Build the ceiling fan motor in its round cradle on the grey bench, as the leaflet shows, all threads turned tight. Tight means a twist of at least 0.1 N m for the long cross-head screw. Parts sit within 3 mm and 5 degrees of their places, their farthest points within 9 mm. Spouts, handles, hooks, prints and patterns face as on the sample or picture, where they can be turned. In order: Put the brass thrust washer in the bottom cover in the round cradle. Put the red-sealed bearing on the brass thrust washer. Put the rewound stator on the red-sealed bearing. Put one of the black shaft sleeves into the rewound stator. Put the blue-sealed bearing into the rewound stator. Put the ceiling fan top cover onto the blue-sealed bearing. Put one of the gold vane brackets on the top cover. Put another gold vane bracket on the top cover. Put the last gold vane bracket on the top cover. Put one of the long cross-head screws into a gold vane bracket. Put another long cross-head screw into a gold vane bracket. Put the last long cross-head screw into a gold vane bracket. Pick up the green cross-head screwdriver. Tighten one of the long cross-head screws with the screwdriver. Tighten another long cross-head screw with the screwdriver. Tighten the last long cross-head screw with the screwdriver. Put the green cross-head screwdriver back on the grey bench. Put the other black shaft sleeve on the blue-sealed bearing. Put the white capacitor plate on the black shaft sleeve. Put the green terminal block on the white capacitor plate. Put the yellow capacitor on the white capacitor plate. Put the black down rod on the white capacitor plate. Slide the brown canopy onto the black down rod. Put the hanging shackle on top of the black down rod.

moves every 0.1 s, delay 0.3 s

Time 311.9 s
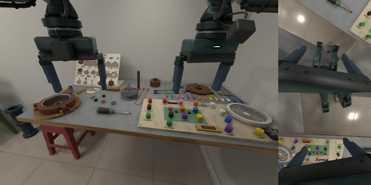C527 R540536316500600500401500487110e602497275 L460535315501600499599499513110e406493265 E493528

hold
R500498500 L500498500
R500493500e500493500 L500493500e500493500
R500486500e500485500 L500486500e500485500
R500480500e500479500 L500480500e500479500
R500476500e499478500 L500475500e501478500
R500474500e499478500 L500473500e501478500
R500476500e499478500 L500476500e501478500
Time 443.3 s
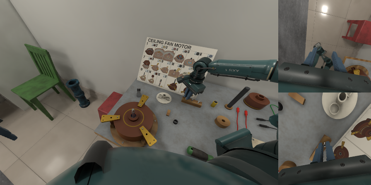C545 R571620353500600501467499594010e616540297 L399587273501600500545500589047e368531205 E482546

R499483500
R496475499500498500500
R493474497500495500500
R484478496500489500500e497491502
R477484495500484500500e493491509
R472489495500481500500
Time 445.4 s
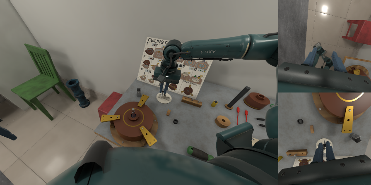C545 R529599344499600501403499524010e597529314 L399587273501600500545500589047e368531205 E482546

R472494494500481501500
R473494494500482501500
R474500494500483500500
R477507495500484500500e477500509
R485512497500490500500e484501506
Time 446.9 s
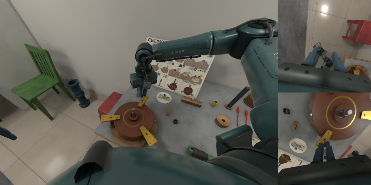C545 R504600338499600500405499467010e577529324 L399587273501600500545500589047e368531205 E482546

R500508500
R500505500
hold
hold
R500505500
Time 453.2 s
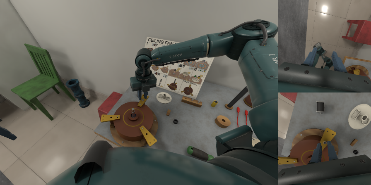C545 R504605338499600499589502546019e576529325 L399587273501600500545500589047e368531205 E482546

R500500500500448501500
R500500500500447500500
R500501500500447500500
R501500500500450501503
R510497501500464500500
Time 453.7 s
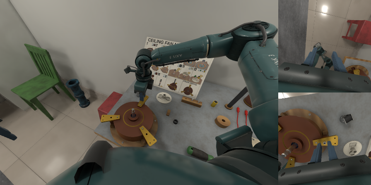C545 R504605338499600499523501597019e576530325 L399587273501600500545500589047e368531205 E482546

R521494503500478500500e518496493
R532492505500483500500e529495488
R539493505500482500500e535498484
R543498506500481500500e535501482
R543503506500480500500
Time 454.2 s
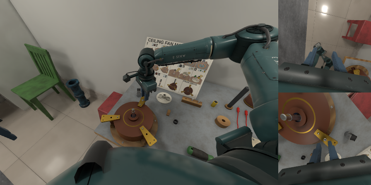C545 R508604339499600499452500588022e580531323 L399587273501600500545500589047e368531205 E482546

R542505506500480500500
R542505506500480500500
R542505506500480499500
R542505505500480499500
R542504506500480500500
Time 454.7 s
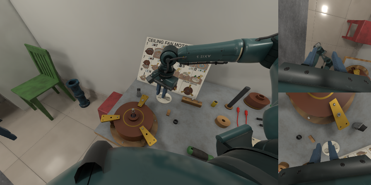C545 R530604342499600500425499566022e598532314 L399587273501600500545500589047e368531205 E482546

R542504506500480500500
R542504506500480500500
R542504506500480500500
R542503506501480500500
R542504506501480500500
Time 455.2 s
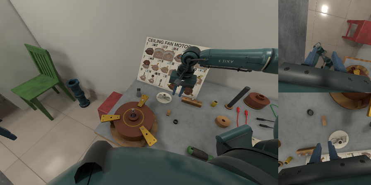C545 R552606346499600500406500535022e612536301 L399587273501600500545500589047e368531205 E482546

R537509506500482499500
R529515505500485499500
R518517502500491500500
R508515501
R502510500500499500500
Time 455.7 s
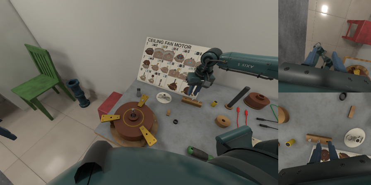C545 R574608349500600501400500501022e620539290 L399587273501600500545500589047e368531205 E482546

hold
R499500500
hold
hold
hold
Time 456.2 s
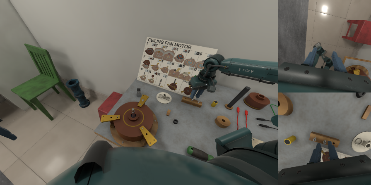C545 R579615350500600500400500492022e621541289 L399587273501600500545500589047e368531205 E482546

R500506500
R500512500
R500513500500501499500
R500509500
R500505500
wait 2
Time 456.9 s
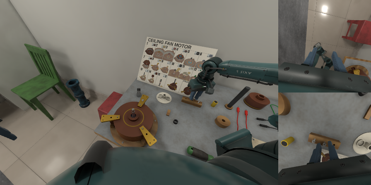C545 R579618350500600500400500493022e620541290 L399587273501600500545500589047e368531205 E482546

R500500500500500500478
hold
hold
hold
hold
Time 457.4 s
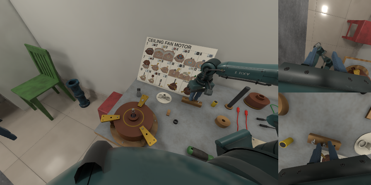C545 R579620350500600501400500493017e620541291 L399587273501600500545500589047e368531205 E482546

hold
R500492500
R500483500
R496475500
R491473499500499500500
R477477498500497500500e495492508 Le500500499
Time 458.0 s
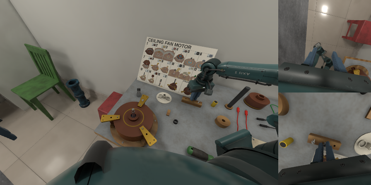C545 R579619350501600501400501493010e620541290 L399587273501600500545500589047e368531205 E482546

R462482497500495500500e489491518
R452485495500494500500e484491524
R449489493500493500500e481490526
R448490492500493500500
R448489491500493500500
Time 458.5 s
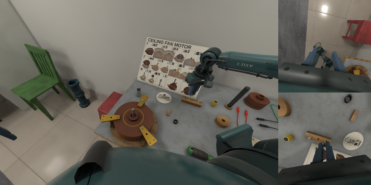C545 R570607349500600501401501489010e619538293 L399587273501600500545500589047e368531205 E482546

R448489490499494501500
R449489489500494501500
R450489487500493500500e468488525
R450489486500493500500e465487524
R449489485500493500500e462487523
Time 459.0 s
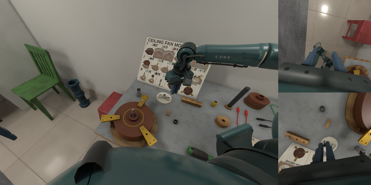C545 R542601344500600501403500477010e607533307 L399587273501600500545500589047e368531205 E482546

R450490485500493501500
R450492483500493501500
R450494481500493501500
R450497480500493500500
R451499479500493500500e453496512
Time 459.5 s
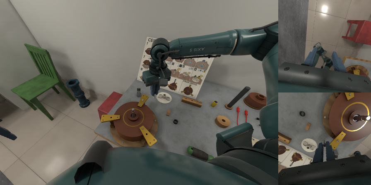C545 R513595336500600501407500464010e584527321 L399587273501600500545500589047e368531205 E482546

R452500477500493500500e452494508
R452499476500493501500
R453499475500493501500
R455500476500494501500
R463505479500495500500
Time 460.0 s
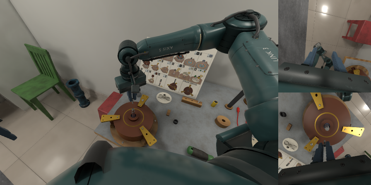C545 R489593325500600500412500453010e563524327 L399587273501600500545500589047e368531205 E482546

R472511484500496500500
R485515491
R494514497
R499509500
hold
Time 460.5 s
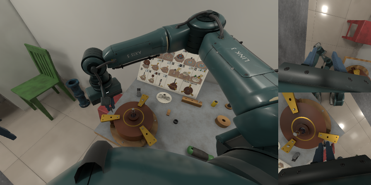C545 R468595313500600500417500444010e541526327 L399586273501600500545500589047e368531205 E482546

hold
hold
R501503500
R501507500
R501510500
R500509500
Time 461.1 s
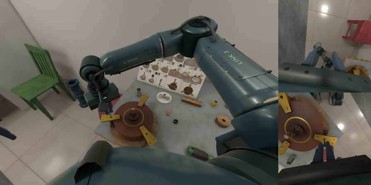C545 R466599312499600500417500444010e539528327 L399586273501600500545500589047e368531205 E482546

R500509499
R500508500
R500505500
R500502500
hold
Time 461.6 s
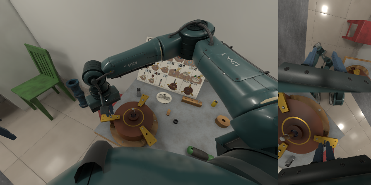C545 R466603312499600500417500444010e539530327 L399586273501600500545500589047e368531205 E482546

hold
R500504500499500501500
R500509500e498502500
R500511500500500500500
R499509500
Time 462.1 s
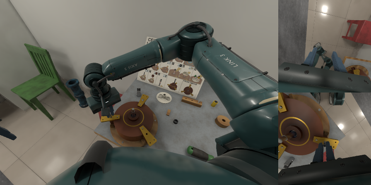C545 R466605312499600500417500444010e539531327 L399586273501600500545500589047e368531205 E482546

R500506500
hold
hold
R499501500500522501500
R499501500500544501500
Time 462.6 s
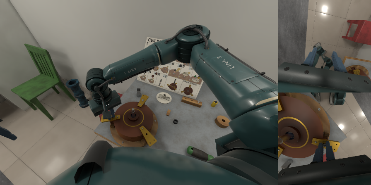C545 R467609312500600500417499444010e538533327 L399587273501600500545500589047e368531205 E482546

R499501500500554501500
R499501500500555501500
R499501501500555501500
R499501501500556501500e498496499
R499501501500556501500
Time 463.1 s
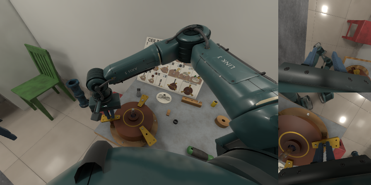C545 R466609312499600500400499490010e538532327 L399587273501600500545500589047e368531205 E482546

R499501501500556500500
R499501501500555500500
R499501501501555501500
R499501501501556501500e499494499
R499501501500556500500
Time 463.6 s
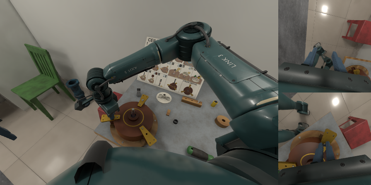C545 R467609312499600499438500578010e538531327 L399587273501600500545500589047e368531205 E482546

R499501501500555500500
R499501501501556500500
R499501501501556501500
R499501501501555501500e497493498
R499501501500555500500
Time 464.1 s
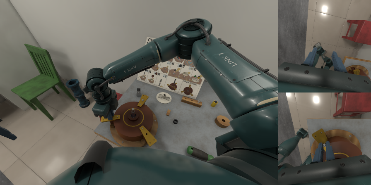C545 R467609312499600499531501595010e537529327 L399587273501600500545500589047e368531205 E482546

R499501502500555500500
R499501502500556500500
R500501501501556500500
R500501501501555500500
R500501501501555500500e496490497
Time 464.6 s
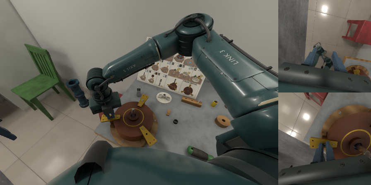C545 R466609312499600499597501526010e536526326 L399587273501600500545500589047e368531205 E482546

R500501501500555500500
R500501501500552500500
R500501501500534500500
hold
hold
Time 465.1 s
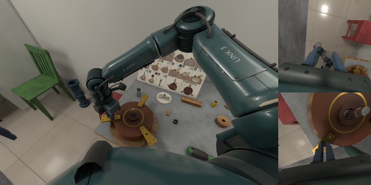C545 R466610312499600499574500433010e535523325 L399587273501600500545500589047e368531205 E482546

hold
R500501501500500500510
R500501501500500500509
hold
hold
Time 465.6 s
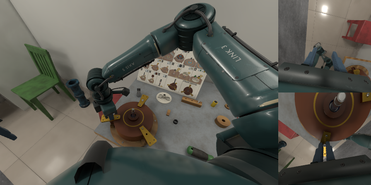C545 R466610312499600499551500414010e534522324 L399587273501600500545500589047e368531205 E482546

R500497500
R499492500
R499489500
R500490499
R500493499500488500500
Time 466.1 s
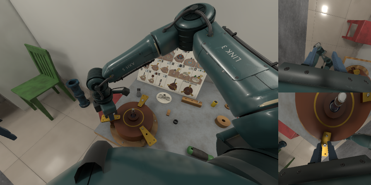C545 R466609312499600499551500414019e534522324 L399587273501600500545500589047e368531205 E482546

R500497500500468500500
R500500501500454500500
R500500500500449500500
R500500500500448500500
R500500500500448500500
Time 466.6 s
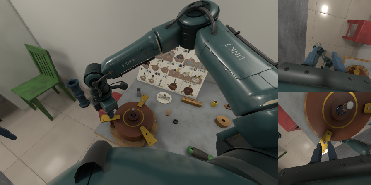C545 R466605312499600499574500432019e536520324 L399587273501600500545500589047e368531205 E482546

R500500500500448500500
R500500500500448500500
R503499504500456500500
R508496511500471500500
R513494519500481500500
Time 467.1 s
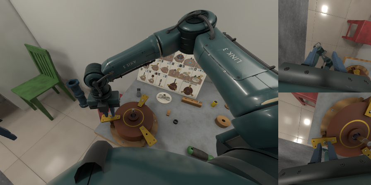C545 R466605312499600499598501519019e537525326 L399587273501600500545500589047e368531205 E482546

R517493524500483500500
R519495526500481500500e522497502
R519498527500480500500
R519501527500480500500
R519503527500481500500
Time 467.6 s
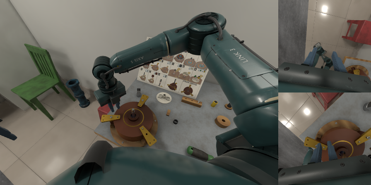C545 R472603321499600500578501563019e544526327 L399587273501600500545500589047e368531205 E482546

R519502528500481500500
R519501528500480500500
R517499524500482500500
R513499518500487500500
R508499511500492500500
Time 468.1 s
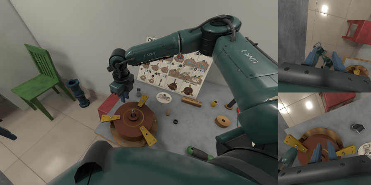C545 R482603336499600500551501586019e554527328 L399587273501600500545500589047e368531205 E482546

hold
hold
hold
hold
hold
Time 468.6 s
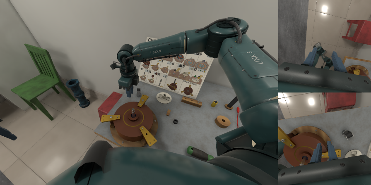C545 R487603342499600499535501594019e560529328 L399587273501600500545500589047e368531205 E482546

B498497497
B493491491
B487484484
B481477478
B477472474
B474469470
B472467468
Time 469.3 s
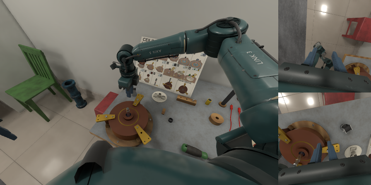C546 R487603342499600500535501594019e557529329 L399587273501600500545500589047e367531204 E482546

B471466467
B472466467
B473468469
B475470471
B479475476
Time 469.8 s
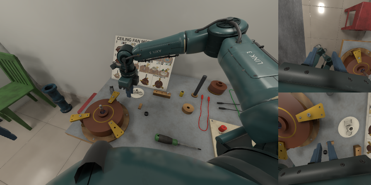C545 R487603342499600500535501594019e556529329 L399587273501600500545500589047e366531204 E482546

B484481481
B490487487
B495494494
hold
hold
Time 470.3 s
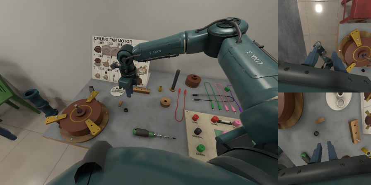C545 R487603342499600500535501594019e558529328 L398587273500600500545500589047e367531205 E482546

hold
hold
hold
R500500500500497500503
R500500500500479500500
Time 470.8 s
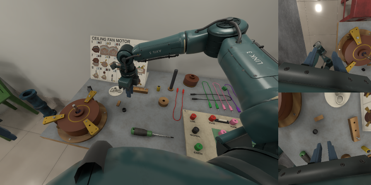C545 R487603342499600500535501594019e560529328 L399587273501600500545500589047e368531205 E482546

R500500500500460500500
R500500500500450500500
R500500500500449500500
R500500500500449500500
R500500500500448500500e501501500
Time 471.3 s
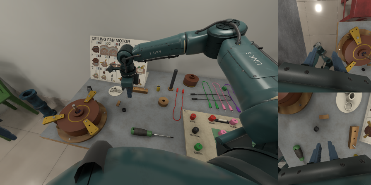C545 R487603342499600500488500599022e560530328 L399587273501600500545500589047e368531205 E482546

R500500500500448500500
R500500501500451500500
R505503507500464500500
R511506514500478500500
R515509520500484500500
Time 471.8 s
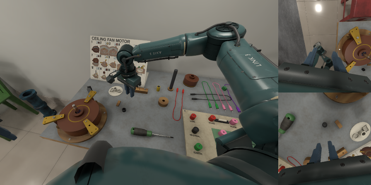C545 R487603342499600500418499558022e560531328 L399587273501600500545500589047e368531205 E482546

R518510524500483500500
R519508526500482500500
R519505527500481500500
R518503526500481500500
R519502526500481500500
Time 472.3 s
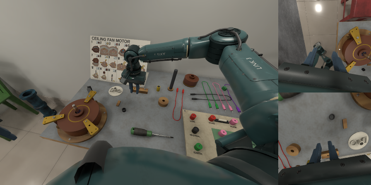C545 R494607352499600500402499520022e564535328 L399587273501600500545500589047e368531205 E482546

R519501526500481500500
R518502525500481500500
R517508523501483500500
R514514519501486500500
R509516512500491500500
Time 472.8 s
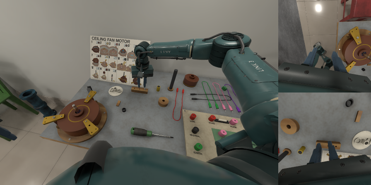C545 R504608366499600499401499486022e568537327 L399587273501600500545500589047e368531205 E482546

R503514505
R500508501
hold
hold
R500500500
